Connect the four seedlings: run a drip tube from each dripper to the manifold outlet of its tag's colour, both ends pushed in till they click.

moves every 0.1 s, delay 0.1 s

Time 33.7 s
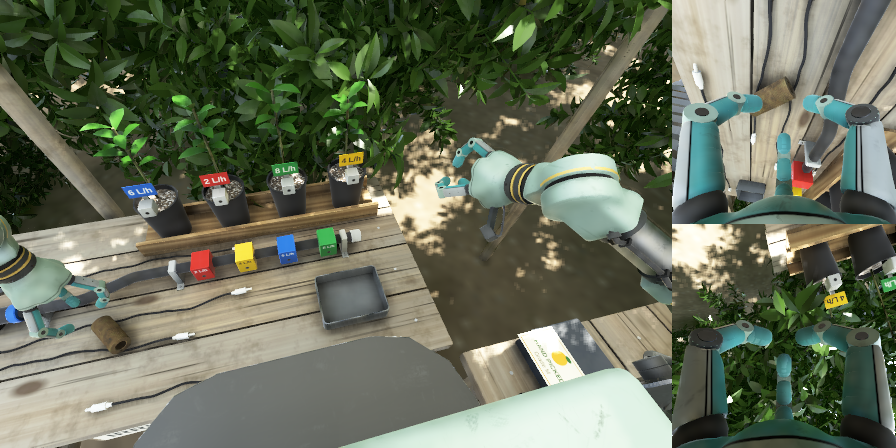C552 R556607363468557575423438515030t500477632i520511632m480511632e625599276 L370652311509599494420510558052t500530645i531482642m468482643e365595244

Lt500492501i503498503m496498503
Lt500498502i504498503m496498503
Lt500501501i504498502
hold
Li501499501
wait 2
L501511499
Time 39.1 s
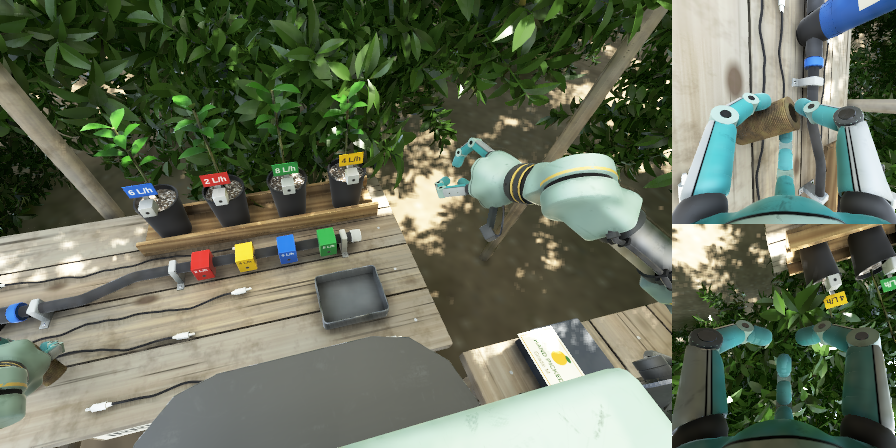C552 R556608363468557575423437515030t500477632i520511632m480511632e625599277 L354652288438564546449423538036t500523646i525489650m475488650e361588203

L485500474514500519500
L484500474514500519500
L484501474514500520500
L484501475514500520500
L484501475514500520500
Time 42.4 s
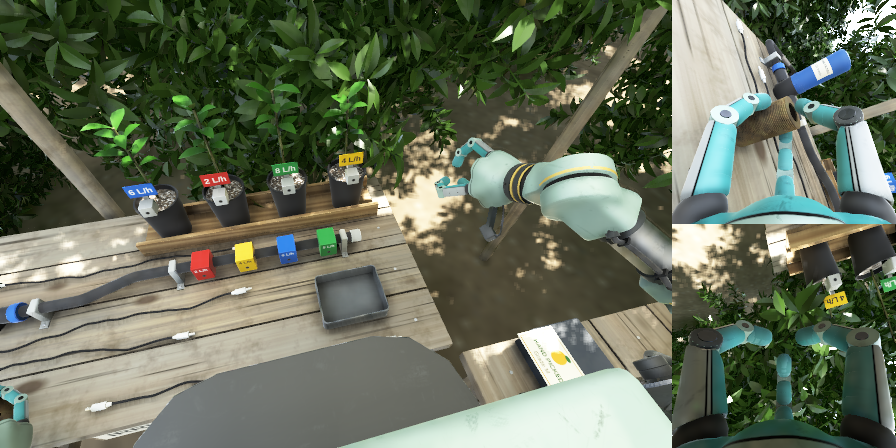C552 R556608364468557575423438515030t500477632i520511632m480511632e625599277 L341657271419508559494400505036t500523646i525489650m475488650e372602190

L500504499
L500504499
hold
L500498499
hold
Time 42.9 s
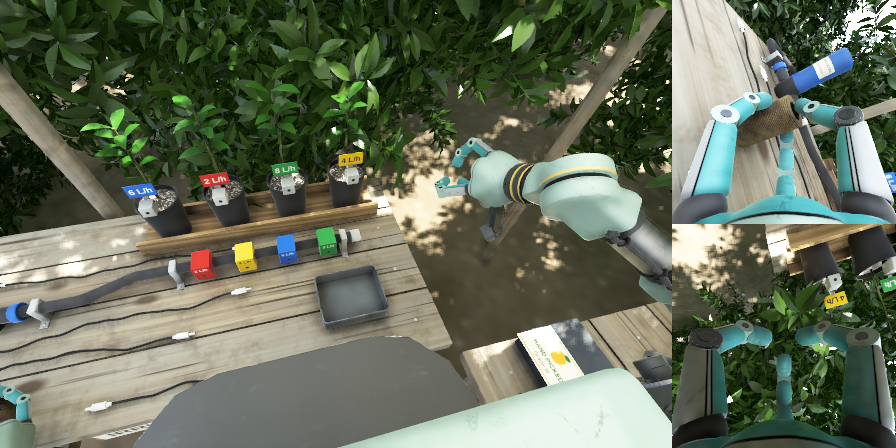C552 R555608364468557575423437515030t500477632i520511632m480511632e624599277 L341659271419507559494400504035t500523646i525490650m475491650e373603191

L500497499
hold
hold
hold
Lt500515501i511494501m489494501
hold
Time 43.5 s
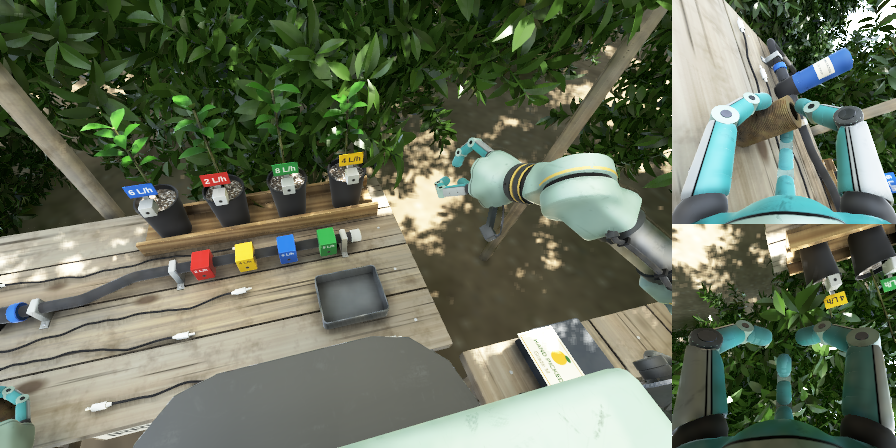C552 R555608364468557575423437515030t500477632i520511632m480511632e625599277 L341658271419508559494400505039t500526647i526489650m474489650e373603190

Lt500511500i511494500m489494500
Li508494498m493494498
Li505494497m495494497
hold
Lm498497498
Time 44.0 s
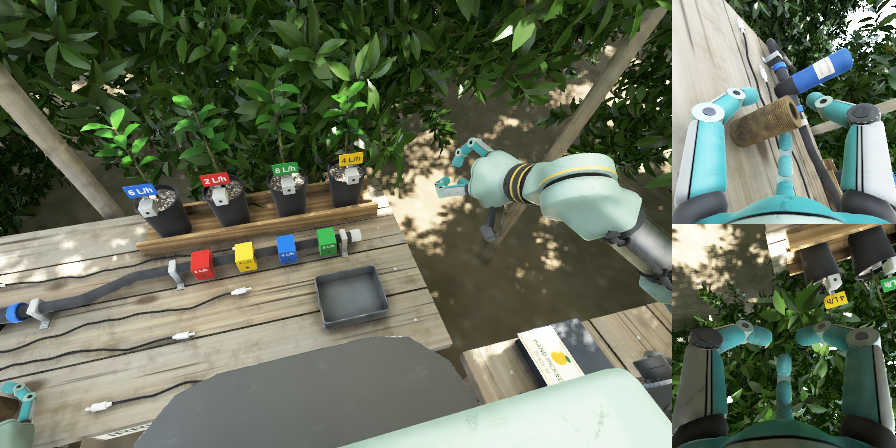C552 R555608364468557575423438515030t500477632i520511632m480511632e625599277 L341658271419508559494400505067t500537647i538479648m462480648e373603190

Li501498499m499498499
Li500499499
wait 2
L508496494t500504499i496502499m504502499
L515492488t500495498i485508497m515508496
L525485481502498497500t500502499i496502499m504502499
L529479478503495493500t500492497i487507496m513507496
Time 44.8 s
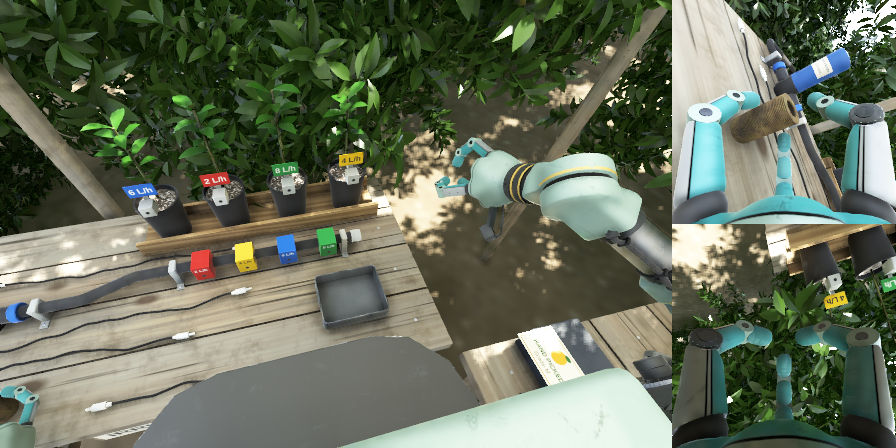C552 R556608364468557575423438515030t500477632i520511632m480511632e625599277 L345657268419508559494400505054t500536645i530483645m470483645e373602188

L525473482505491488500t500505498i505497498m494497498
L517471488507488484500t500496499i495503498m505503498
L509472495508486482500t500506501i508495501m492495501
L504474498508486481500t500504500i506496500m494497500
L502477500508485480500t500505499
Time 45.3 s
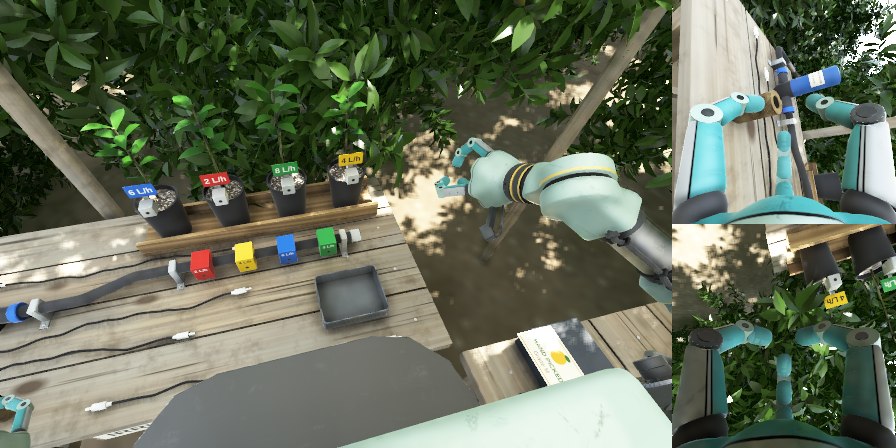C552 R555608364468557575423437515030t500477632i520511632m480511632e624599277 L351647264414520548474404494060t500539644i532481644m467481644e374599182

L502480501508485480500
L502483501509485479500e506507498
L502485501509485480500e507511499
L501487502509485480500
L500489502508485480500
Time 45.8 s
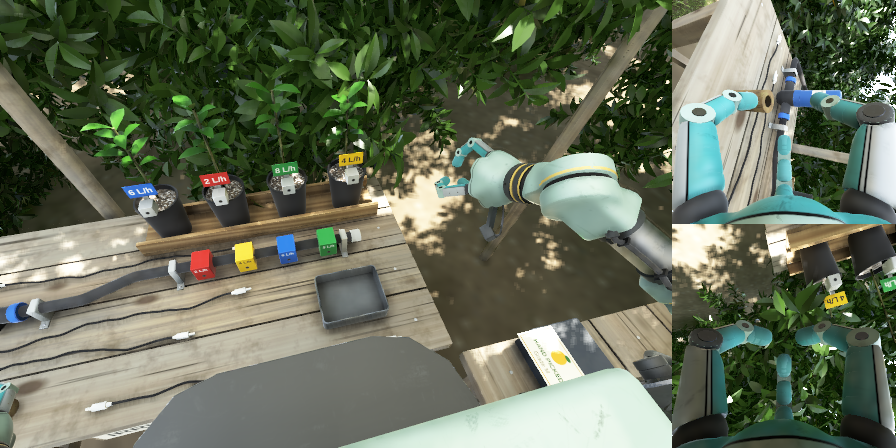C552 R555607364468557575423437515030t500477632i520511632m480511632e625599277 L351642264414537535454414479066t500541643i535479643m464480643e375600181

L500490502508485479500
L500491502508485479500
L500492502509485479500
L500493502508485480500
L500494502508485480500
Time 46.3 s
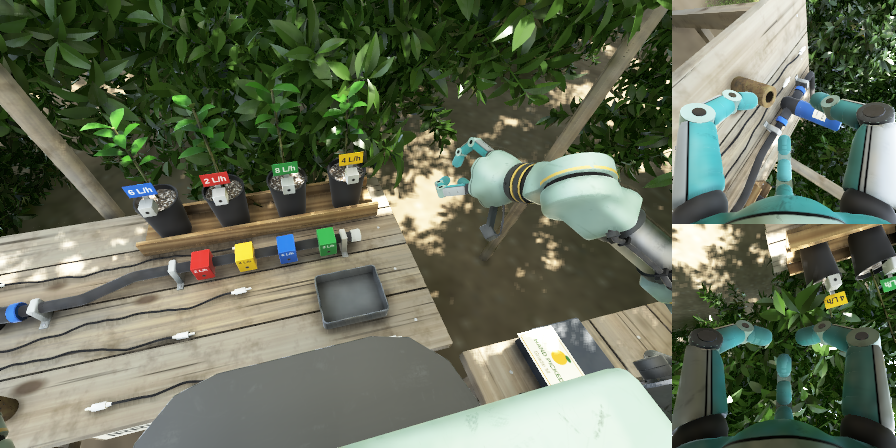C552 R555607364468557575423437515030t500477632i520511632m480511632e625599277 L351639264422558522438434457066t500541643i535479643m464480643e381610183

L500494502508485480500e514527520
L500494502508485479500e512525523
L500495502509485479500
L500495502509485479500
L500496502508485480500
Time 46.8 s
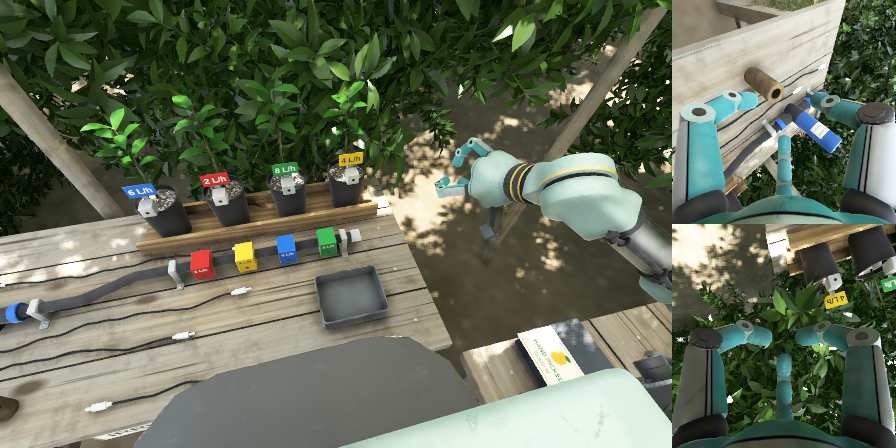C552 R555608364468557575423438515030t500477632i520511632m480511632e625599277 L352638265436576516434457438066t500541643i535479643m464480643e386619191

L499496502508485480500e486494516
L499496502508485480500e472474505
L499496501508485479500e465462497
L499496501508484479500e470465496
L499496501508484479500
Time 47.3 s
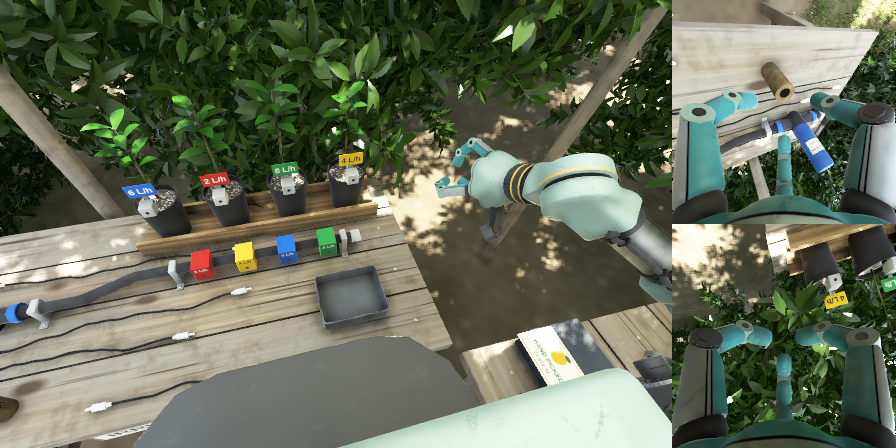C552 R555608364468557575423437515030t500477632i520511632m480511632e625599277 L352637266456589513440482422066t500541643i535479643m464480643e378612193

L499496501508485479500
L499496501508486480500
L500496501508487482500
L500496501507489485500
L500497500505490487500
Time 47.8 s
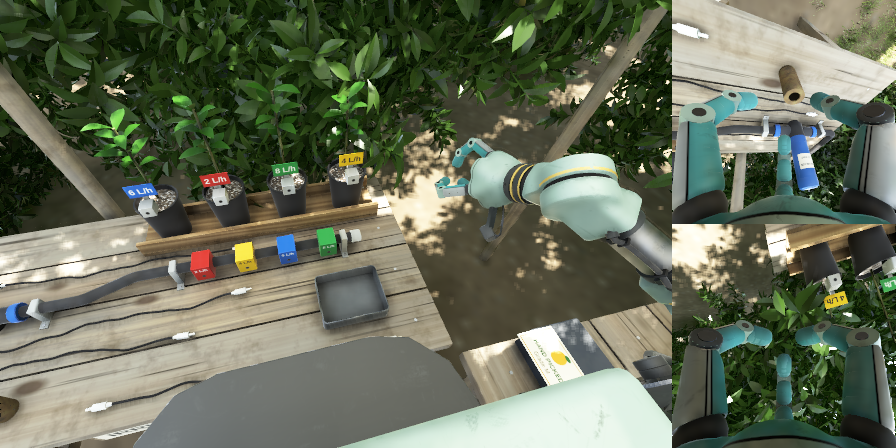C552 R556608364468557575423438515030t500477632i520511632m480511632e625599277 L352636267476596517454504411066t500541643i535479643m464480643e374607193

L500498500504493490500
hold
L500498500502497496500
hold
hold
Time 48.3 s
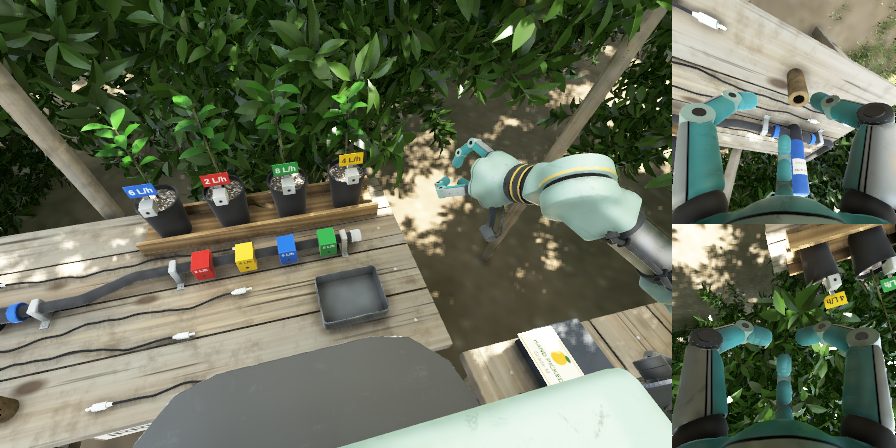C552 R556608364468557575423438515030t500477632i520511632m480511632e625599277 L352636267484597519461511409066t500541643i535479643m464480643e374606193

hold
hold
R497502495497503500500 L504499499500498500500t500495495i493505490m507504490e499500502
R493506491493506499500 L507498500499496500500t500489490i490506489m510506489e496496503
R486512485488510498500 L513497502498494500500t500488491i490506492m510505492
R482515480485513497500 L516496504497492499500i491505497m509505497
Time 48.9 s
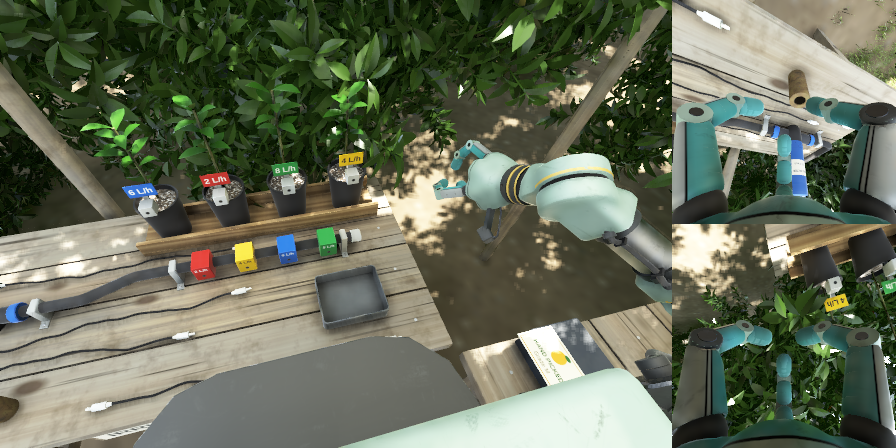C552 R554609362471562573424439522030t500477632i520511632m480511632e623599280 L354636268484597518464511407045t500531635i526485633m474485633e373605193

R479518477482515496500 L521496505497489499500i495503499m505503499
R478520475481517496500 L525497506496487499500t500498499i496502499m504502499
R477521474480517496500 L529497506496486499500t500495499i498501500m502501500e479470514
R477521472480518496500 L531499507496486499500t500502500i494503497m506503497
R476521470480518495500 L533501507496485499500t500497500i499500500m501500500
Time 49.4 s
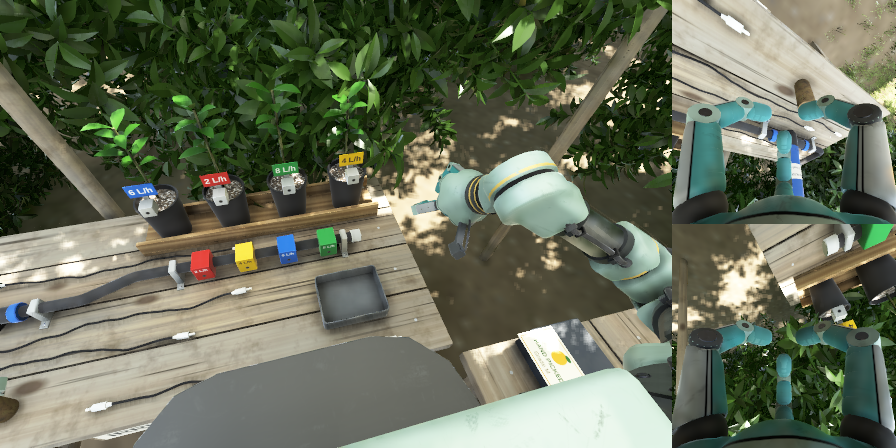C552 R546618352489579560429452551030t500477632i520511632m480511632e613600296 L363635270483598510480507402031t500525633i519489632m481489632e366595196

R475522467480518495500 L534504507496485499500t500495498i495503497m505503497
R475524463480518495500 L536508507495485499500t500489495i491506494m509505494e483478533
R475526459480518496500e469471546 L537513507495485499500t500499500i502499501m498499501e490493536
R474528452479518496500e467467544 L536517507496486499500t500503502e497508535
R474529447479519496500e463470541 L534520506497488499500e503519532
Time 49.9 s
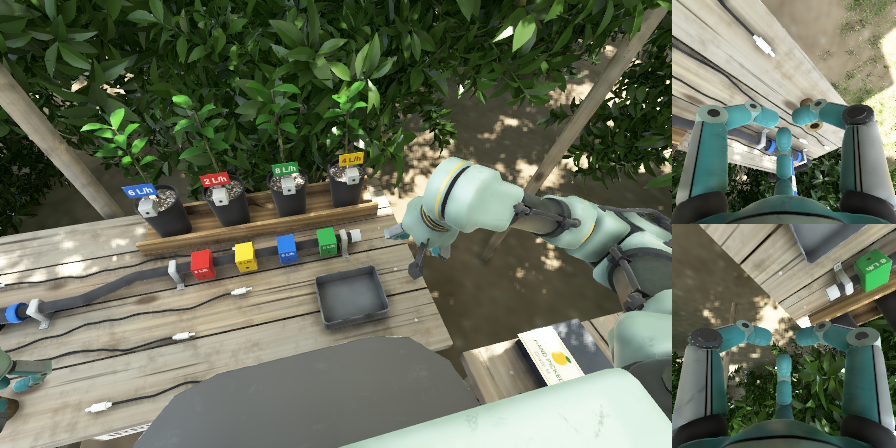C552 R536628337505592538441472576030t500477632i520511632m480511632e601592314 L376639273482598501499500400024t500521631i517490631m483490631e360587208

R475531441479519496500 L529523505497490499500
R475532438480518496500 L522524504498493500500
R477535440481516496500 L514525502
R480536447484514497500 L508523501500498500500
R486538460489510498500e477531496 L504521499
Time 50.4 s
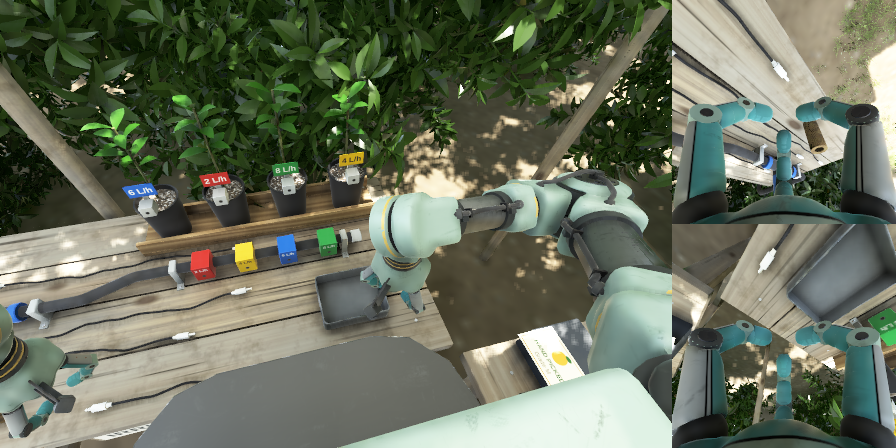C552 R527640317515598513458494591030t500477632i520511632m480511632e588588323 L384647275483598496508498400029t500523632i519489632m481489632e362594214

R493538472493506499500e489536487 L503517499
R498532484e497532484 L502512499
R501524491e501525485 L502508499
R502515496 L501504499
L501502499
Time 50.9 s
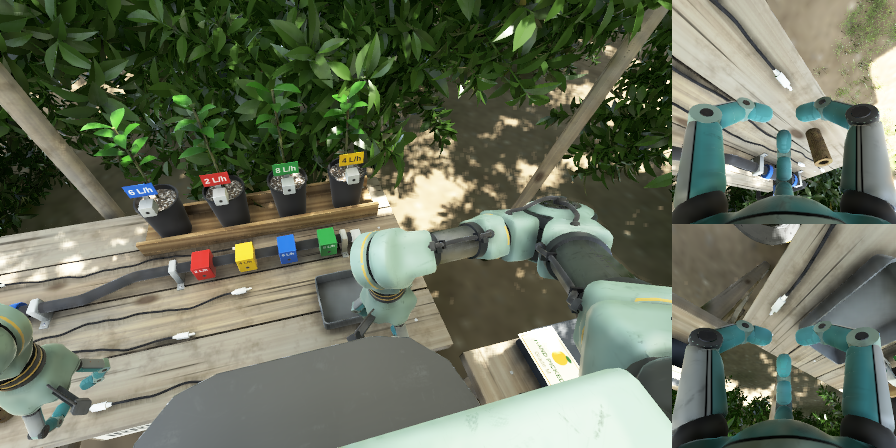C552 R525653308517598504465502594030t500477632i520511632m480511632e583600320 L385654275483599496509498400029t500523632i519489632m480489632e365600213

R501503499 L501501499
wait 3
R501499499
hold
hold
R502499499
hold
hold
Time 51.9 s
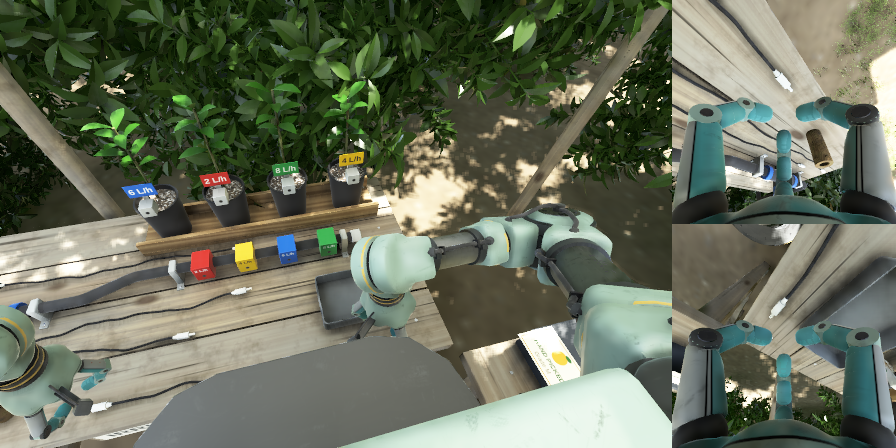C552 R525654308517598504465502593030t500477632i520511632m480511632e584601319 L385654275483599496509498400029t500523632i519489632m480489632e366601213

hold
hold
R502511497 L503511499e509514499
R503523496500501500500 L505522498e516524497
R504533494 L507533497499501500500e522532494
R504537493 L507536497e523533494
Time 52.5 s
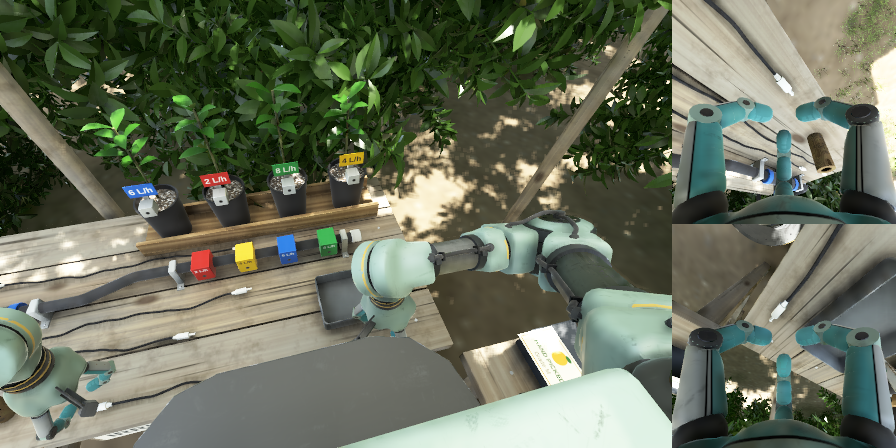C552 R525658307517598504465502594030t500477632i520511632m480511632e584603317 L385658275483599496509498400029t500523632i519489632m480489632e367603212

R504535494 L506535498e523530494
R503532495 L505532498
R502527497 L503527499
R501522498500500500500 L502522499
R501517499 L501516499
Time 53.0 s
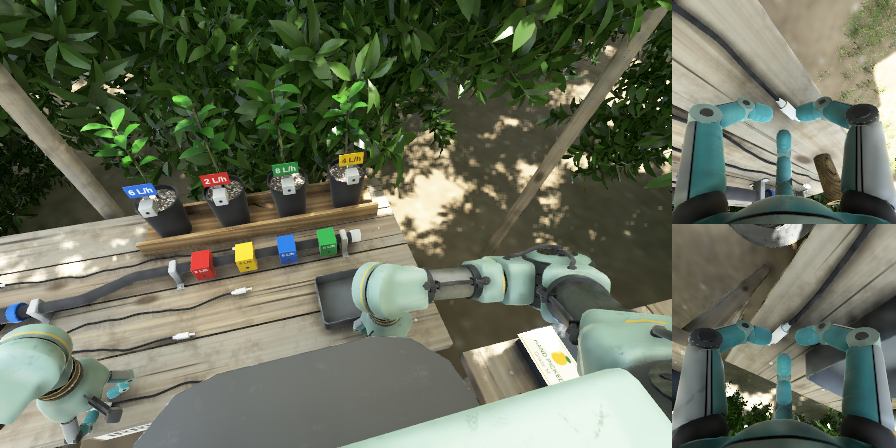C552 R526672306517598504465503594030t500477632i520511632m480511632e586615307 L387672274483599496508497400029t500523632i519489632m480489632e376615210

R501512499 L501511499
R501507499 L501506499
hold
hold
Ri500501501 Li501500501
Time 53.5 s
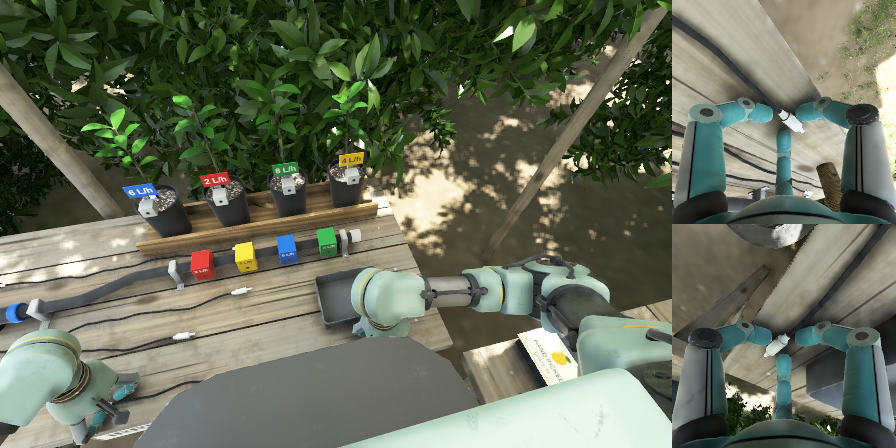C552 R526675306517598504465503594029t500477632i520511631m480511632e586617305 L387675274483599496508497400029t500523632i519489632m480489632e378617209

hold
Ri501501502
R501500500t500504500i498499501m503498500 Lt500495500i498502501m503502500
Rt500505500i497499501m504498500 Li497502501m504502500
Ri497498501 Lt500495500i497502501
Rt500504500i497498501m504498500 Lt500496500i496502500m504502500
Rt500503500i497498501m504498500 Lt500497500i496502500m504502500
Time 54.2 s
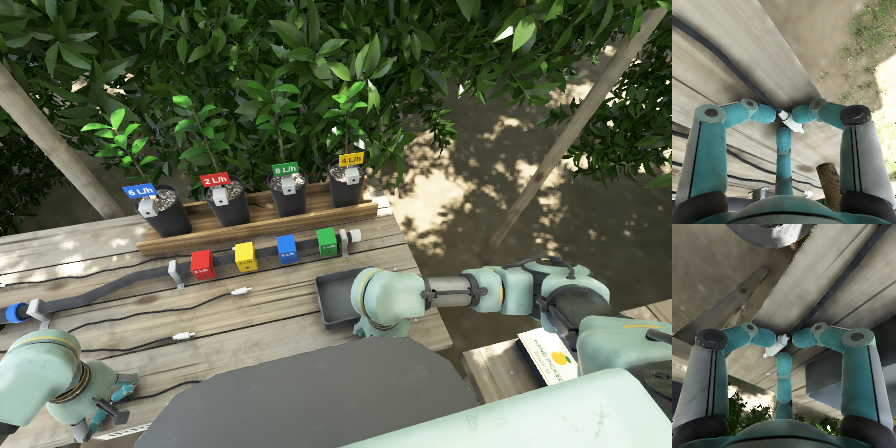C552 R526675306517598504465503594020t500482632i516509632m484509632e586617305 L387675274483599496508497400020t500517632i516491632m484491632e378617209

Rt500504500i497498501m504498500 Lt500497500i496502500m504502500
Rt500504500i496498501m504498500 Lt500501500i496502500m504503500
Rt500499500m499500500 Lt500496498i495503497m505504497
Rt500508495i490494493m511493492 Lt500487491i484509487m516510486
Rt500517488i480489482m521487481 Lt500479485i477514477m523514476
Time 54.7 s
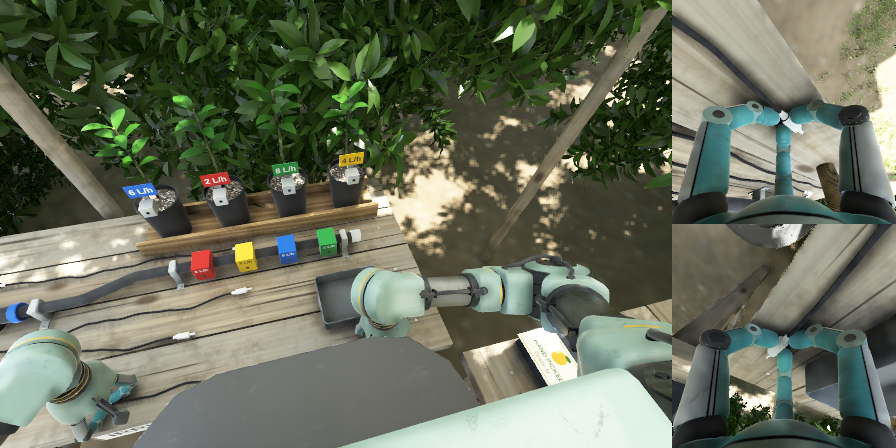C552 R526675306517598504465503594012t500484633i511507632m488508632e586617305 L387675274483598496508497400010t500515632i509493630m491492631e378617209

R501498499t500523482i475485473m526484472 L501497499t500478483i478515476m523516474
R501489499i479485476m521483475 L501489499t500480485i480514480m518516479
R501478500t500518487i482487482m517484481 L501478500500501500500t500484490i484513485m514514484
R503461503502499501500t500515490i485488486m513486485e502477521 L505462502500503500500t500485491i485512487m513514486e482482512
R507448509503498501500m514486485e505466527 L512451506500506500500t500484490i485512485m514514485e477475521
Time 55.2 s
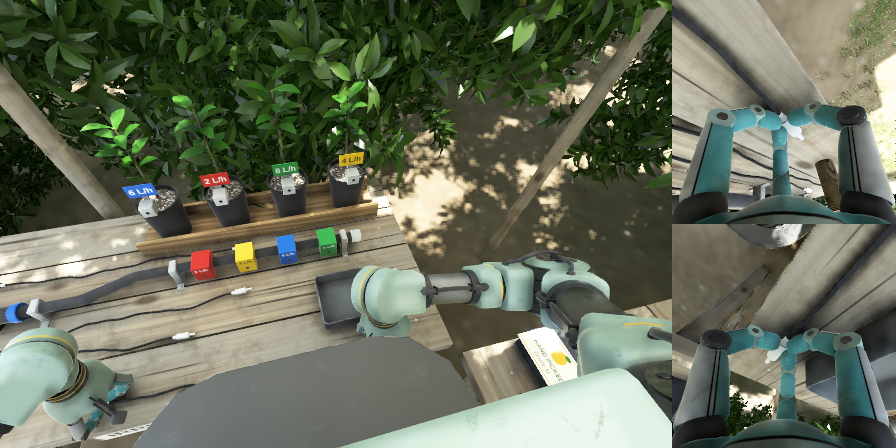C552 R526671306517598504465502594006t500487631i508507630m495509630e586614308 L387671274483599496507497400006t500513631i507493630m495491631e375614210

R513441521507496502500t500516490i484488485e515460525 L525447514500512500500i484512485e479477535
R520441533510493504500t500517489i483487484m515485483 L539450521500518499500t500482488i482514482m516515481e484481550
R526443542513491505500t500519487i481486480m517484479 L550455527499523499500t500480485i480515478m519517477e488482564
R529445547515490506500t500516489i484488484m514485483 L555458530499526498500t500478483i478516475m521518474e490477574
R530446549516490506500 L557459531499527498500t500481487i481515480m518516479e493469582
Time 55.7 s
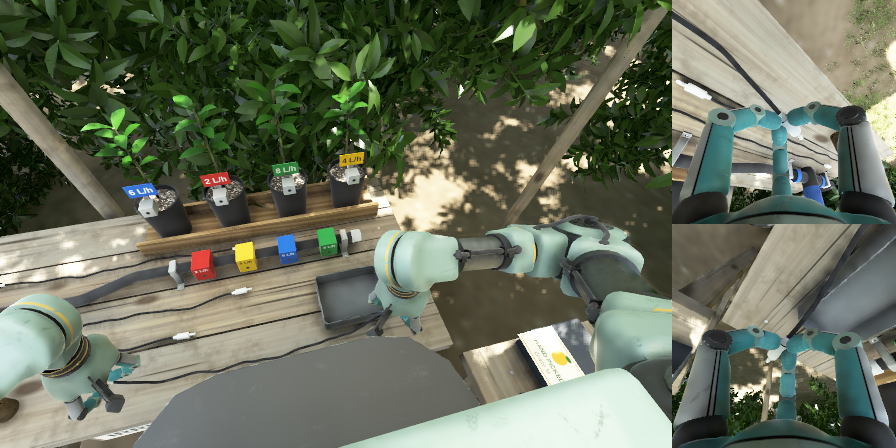C552 R533649318511598517458489590006t500487631i508507630m496509631e596599313 L401653282484599499485497401006t500513631i507493631m495491631e369606228

R531447550517489506500 L557460531499527498500i481514481m517516480e498467584
R532450551518488506500 L557462531499527499500t500480485i479516477m519517476e506466586
R535453552520488506500 L558464531499527499500t500478483i477517474m521518473e515467585
R537460552521487507500 L559467532499527499500t500479484i478516476m519518475e524469583
R540466551522486507500 L561470533499527498500t500482488i482514482m516516481e532475577
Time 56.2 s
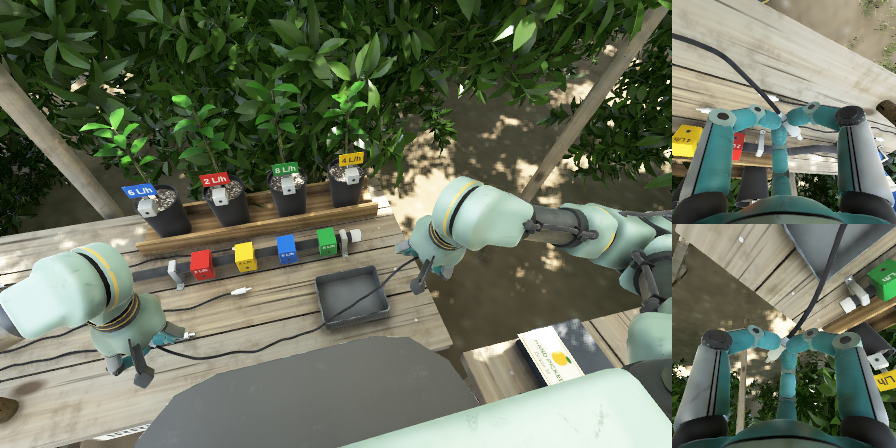C552 R544631338498592540447465578006t500487631i508507630m496509631e613590303 L423639295486599504451496413006t500512632i507492631m496491631e371594259

R541475549523486508500t500517488i482487483m515485482e550473447 L563476535499527498500t500483489i483513483m515515483e539478572
R542482546523485507500t500519487i480486480m518483479 L565481536499527498500e545486566
R540489542523485507500t500521484i478485476m520482475 L566487537500527498500e552495559
R536494538521486506500t500522483i477484474m521482473 L567494537500526498500e556501552
R531497531519488506500 L567501537500525498500e559508545
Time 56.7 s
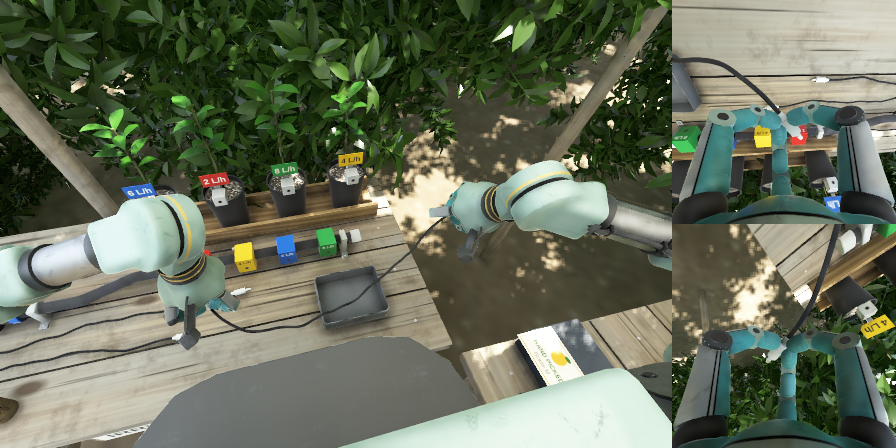C552 R559624357481576562440441554006t500487632i508507631m496509631e630578284 L447632309490599507424497435006t500512632i507492631m496491632e387588285

R526498525516490505500 L566507537500524498500e562515537
R519499518512492504500 L565514536500523498500t500482488i482514482m516516481e562520529
R513499512508494503500t500519486i480485479m518483478 L564519535500522498500t500480485i480516478m518517477e563523523
R507498507505496502500t500516489i483487484m515485483 L563523535500521498500t500479483i478517475m520518474e566528516
L563525535500521499500t500478482i477517473m521519472e570533509
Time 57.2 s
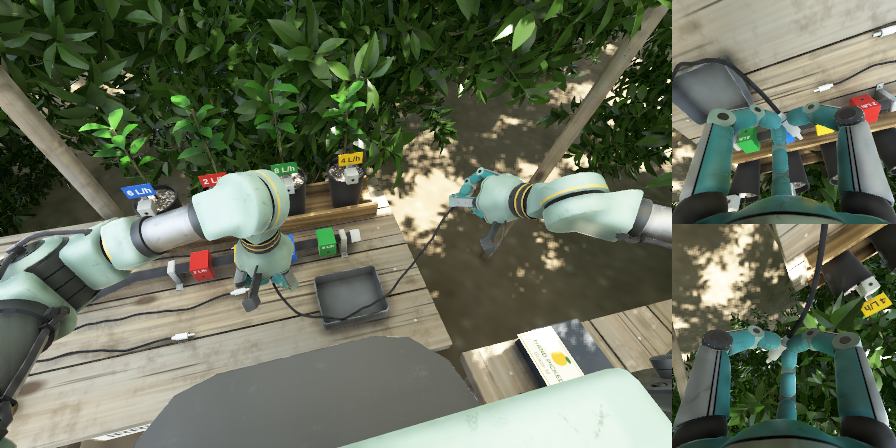C552 R566623365470565570439431538006t500487632i508507631m496509631e634569277 L472638323494600508408498461006t500512632i507492631m496491632e410594297

L562526535500520499500e574537502
L560528534500519499500
L551534530500516498500
L539541526501513499500
L522544519501508499500
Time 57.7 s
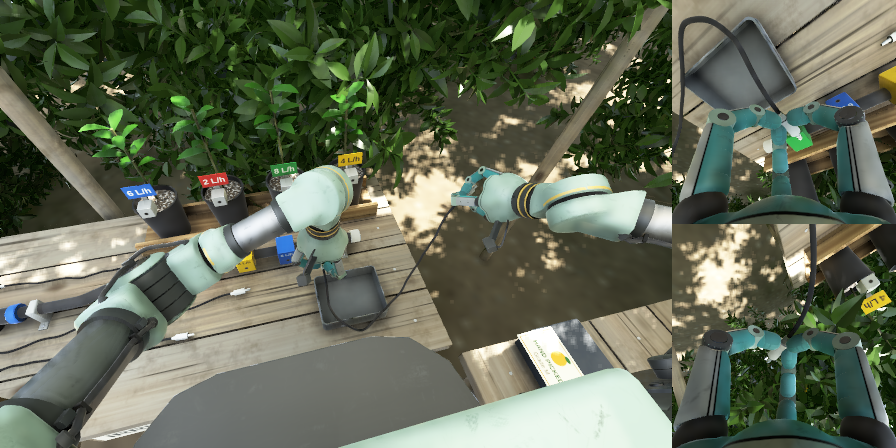C552 R566624365470564571439430537006t500487632i508507631m496509632e634569277 L492648335497600508402499483006t500512632i507492631m496491632e432605297

L509542513
L501534507
R499498498 L498525504
L498514502t500479484i478517476m520518475
L499507500t500482487i481515481m516516480
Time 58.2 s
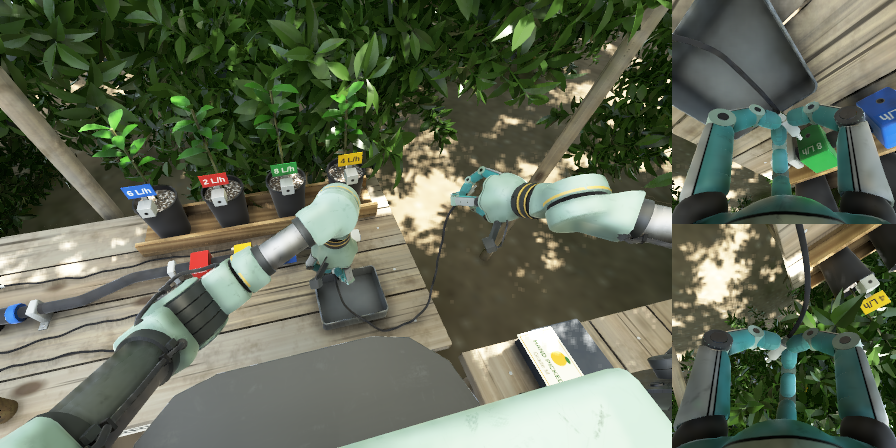C552 R566623365469564571439430537006t500487632i508507631m496509632e634569277 L496663340498600508401499488006t500512632i507492631m496491632e443614292

Lt500483489i483514483m515515483
Lt500483488m515515482
L499499499
hold
hold
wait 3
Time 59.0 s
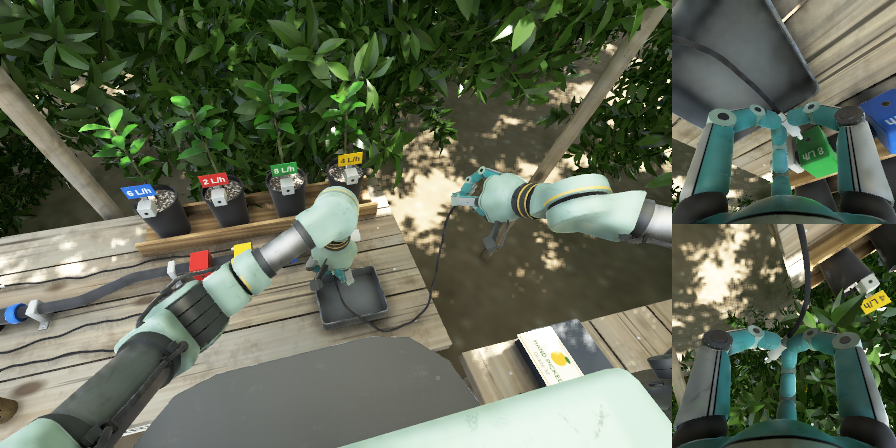C552 R566624365469564571439430537006t500487632i508507631m496509632e634569277 L496664341498600509401499488006t500512632i507492632m496491632e443614291

R498498498 L498498498
R497498498
hold
hold
L499499498
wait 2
L498501505496501499500
L497503511492501498500
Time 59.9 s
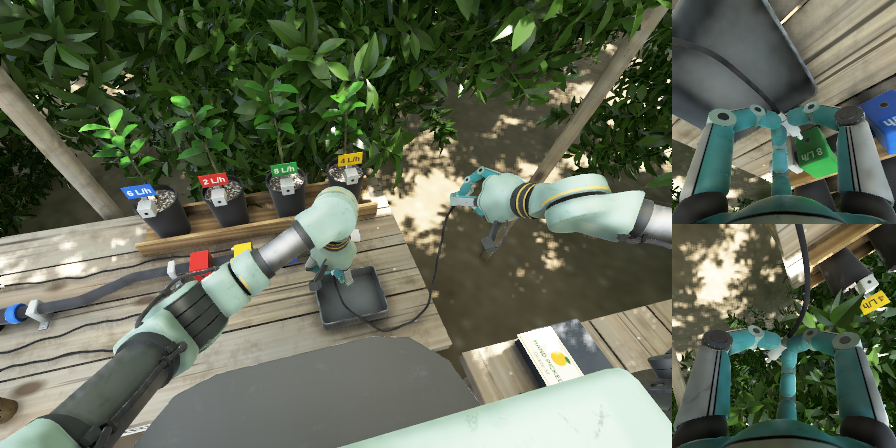C552 R566623365469564571439430537006t500487632i508507631m496509632e634569277 L496664341498600509401499488006t500512632i507492632m496491632e443614291

L497505516490501498500
L497505516491501498500
L498504513494500498500
L498503510
L498501508
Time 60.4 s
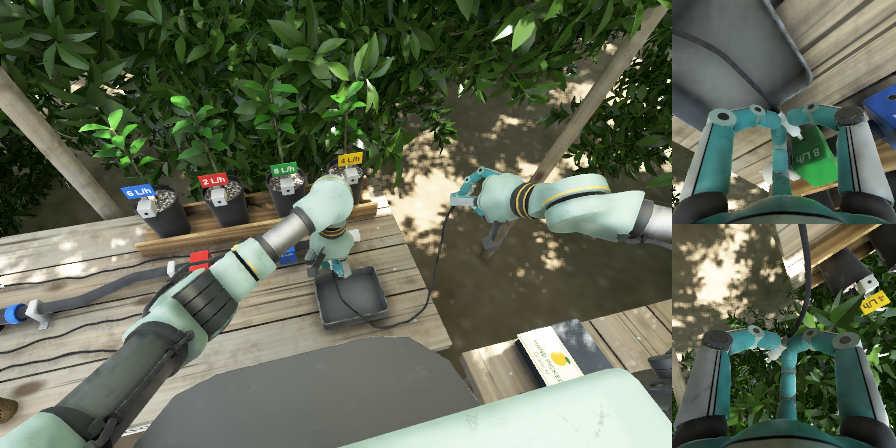C552 R566624365469564571439430537006t500487632i508507631m496509632e634569277 L495666345500600498401500489006t500512632i507492632m496491632e447610294

L497500507
L496499509t500481486i480515479m517517479
L495499511t500479484i478516476m519518475
Lt500477482i476517472m521519472
hold
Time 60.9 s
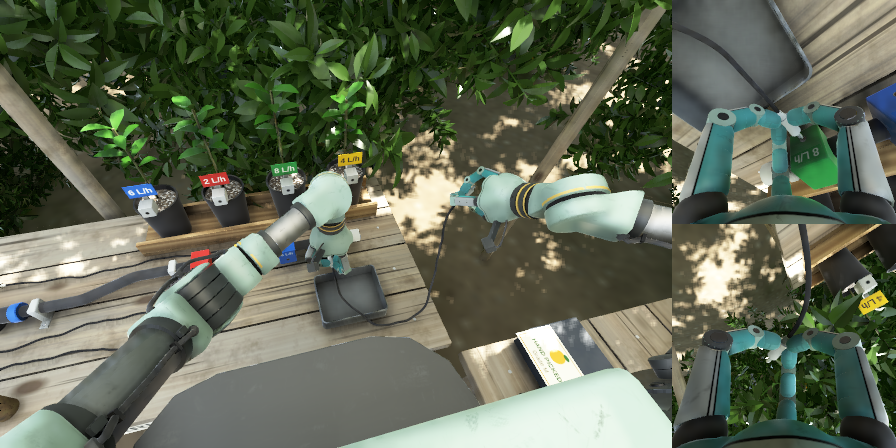C552 R566623366469563571439430536006t500487632i508507631m496509632e634570279 L495667349502600497401501489006t500512632i508492632m496491632e449608297

L495498510
hold
hold
L497498502
L498498494
L500495487
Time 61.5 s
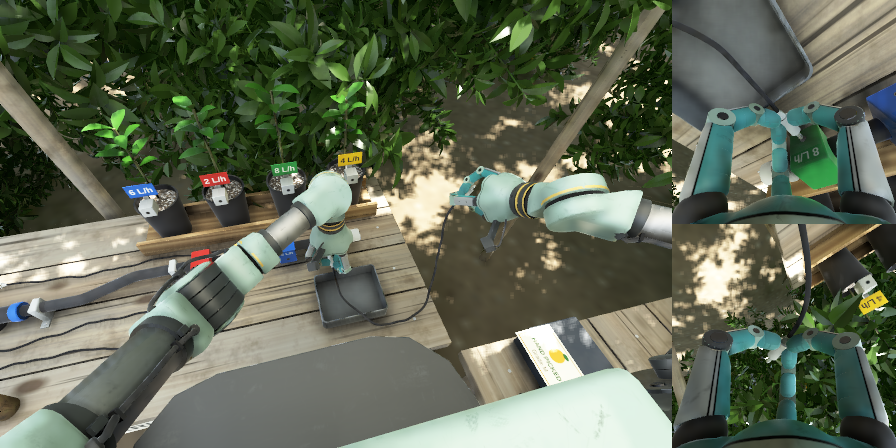C551 R566623366469564571439430536006t500487632i508507631m496509632e634570279 L495667349502600497401501488006t500512632i508492632m497491632e449609297

L502492482
R499498498 L502491482t500478483i477517474m519518474
L502491485t500482487i480515480m516516480
Lt500483488i482514482m515515482
hold
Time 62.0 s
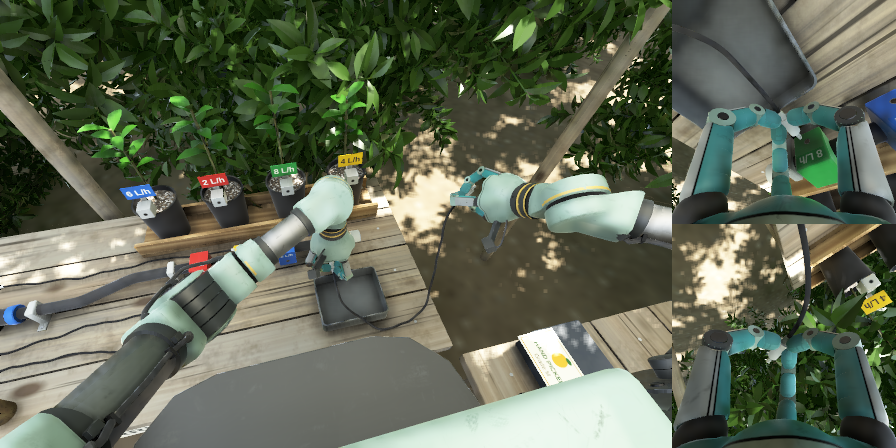C552 R566624365470564571439430537006t500487632i508507631m496509632e634569276 L496665342501600497401501488006t500512632i508492632m496491632e446611293

hold
hold
hold
hold
hold
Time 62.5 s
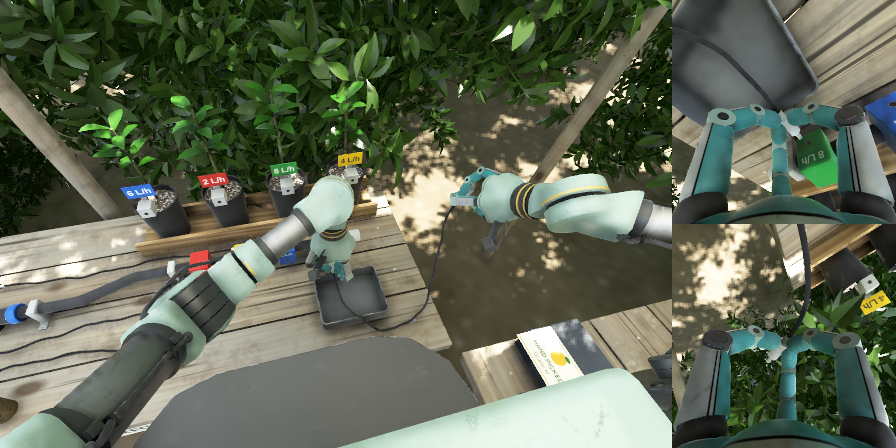C552 R566624365469564571439430537006t500487632i508507631m496509632e634569277 L496664342501600497401501488006t500512632i508492632m496491632e446611294

hold
L498499502501499501500
L497501506502498501500
L496501509503497501500
L496501509
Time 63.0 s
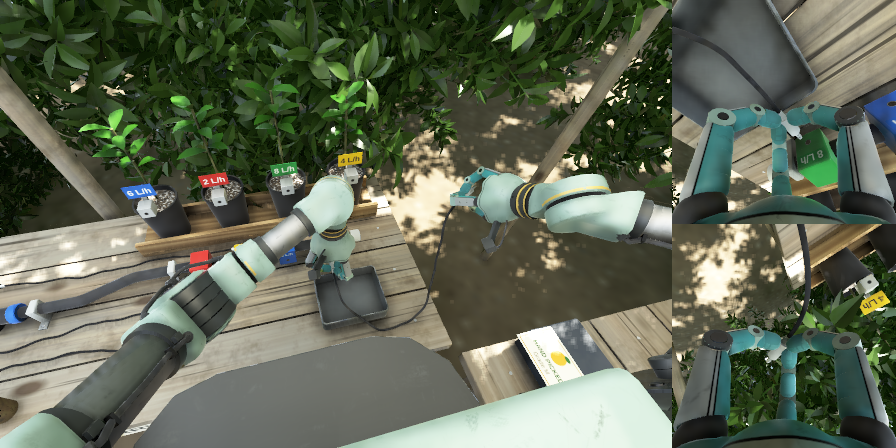C552 R566624365469564571439430537006t500487632i508507631m496509632e634569277 L496664343500600498401500488006t500512632i508492632m496491632e446611294

L496501508
L497502508
L498501507
L498500507
L498499507
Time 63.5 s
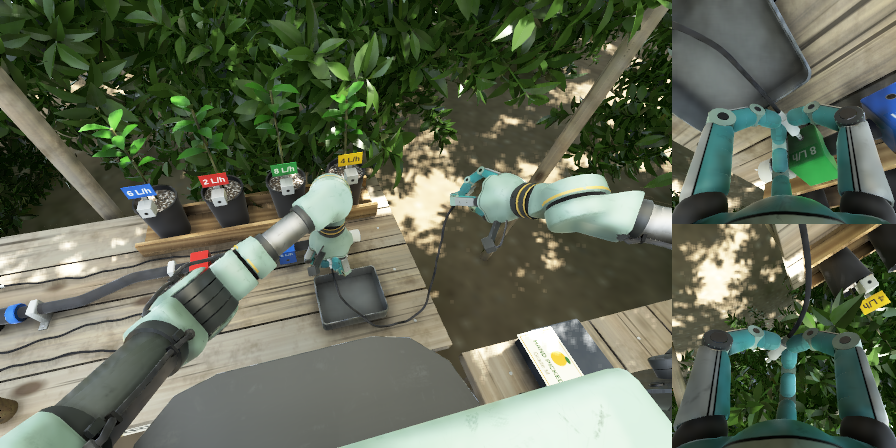C552 R566624365469564571439430537006t500487632i508507631m496509632e634569277 L495666347500600500401500486006t500512632i508492632m496491632e447610295

L497498508t500480486i479515479m517517478
Lt500479484i477516475m519518475
L497498506t500477481i475517471m521519471
hold
Li475517472
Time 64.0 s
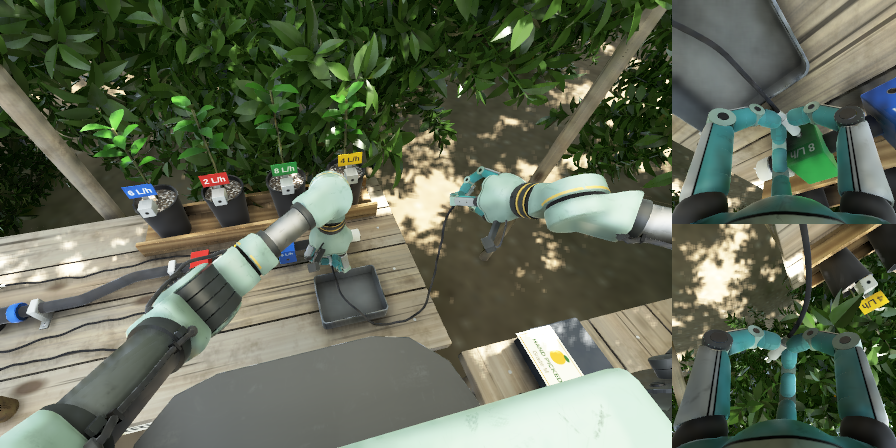C552 R566623366469564571439430537006t500487632i508507631m496509632e634570278 L495666349500600500401500486006t500512632i508492632m497491632e448609296

hold
hold
L498497505500506500500
L499495508500513500500
L501494510500519500500
L502493512501521500500
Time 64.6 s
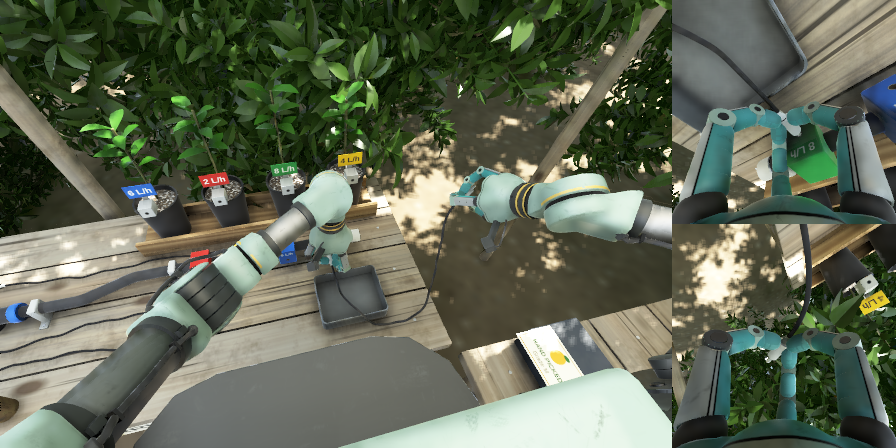C552 R566623366469564571439430537006t500487632i508507631m496509632e634570278 L495666349500600500400500490006t500513632i507492632m497491632e448608297

L502493514501517500500
L501493515
hold
hold
hold
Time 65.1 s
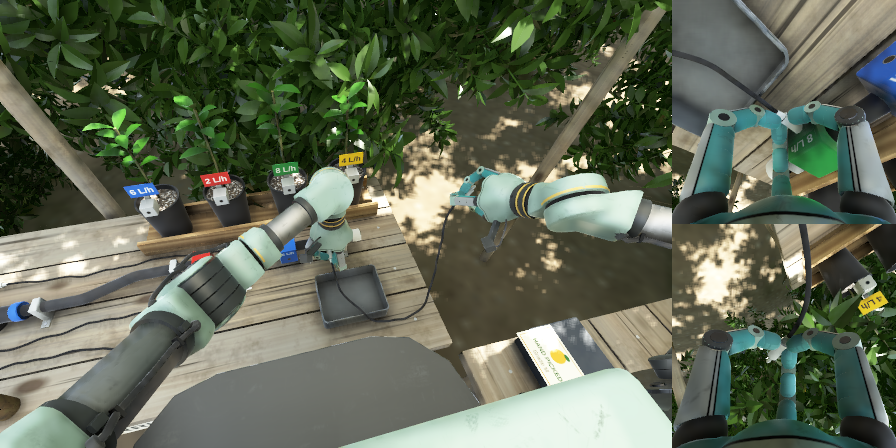C551 R566623366470564571439430536006t500487632i508507631m496509632e635570279 L495666352500600499400500508006t500513633i507492632m496491632e451606299

hold
R492500501498497498500 L500496505501501500500
R483500500497494495500 L499498499500500500500t500482486i483513481m515514480
R470501499495489491500 L499498498t500497496i499504494m499505494
R459500497493486488500 L499497497t500509500i511497500m486498500
